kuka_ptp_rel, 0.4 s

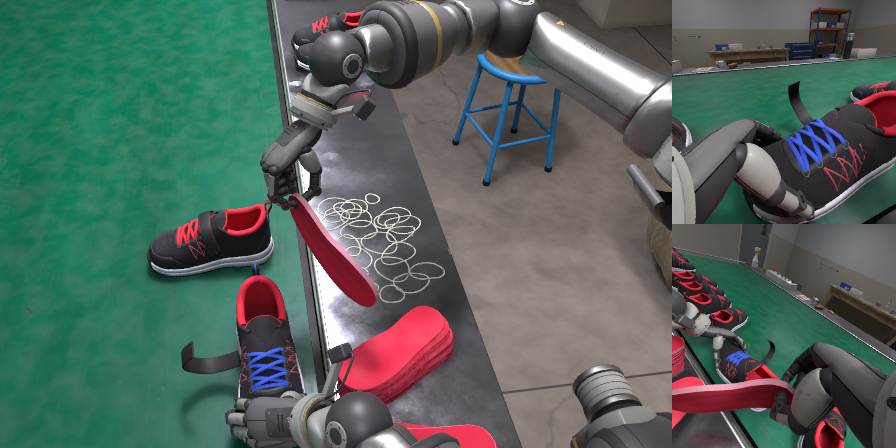R joints 140 63 -99 91 109 -56 12, 739 -260 204, -11 30 -95, 94 34 0, 0, tips 14 27 91, 16 44 93, 6 36 60, -8 34 53, -18 33 48. L joints 105 22 -85 80 48 -38 85, 800 -75 25, 0 -62 -79, -100 0 0, 75, tips 13 5 105, 18 -82 106, 4 -83 106, -10 -87 102, -23 -81 89. Torso joints 116. Camera 773 378 788, -10 -71 -70, -99 14 0

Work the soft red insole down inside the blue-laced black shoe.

R: GRIP(0.0)
L: GRIP(60.7)
